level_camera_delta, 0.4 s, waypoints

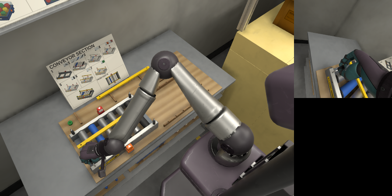R -261 968 305, -7 100 1, -99 -7 11, 6, tips 14 36 124, 23 57 125, 6 58 124, -10 43 56, -22 42 51. Base. Camera 1130, -1 83 56, 100 1 0

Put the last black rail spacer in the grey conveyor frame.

R500509500500500500494t502511497i499493498m500495498r500500500l501500500 B500500500
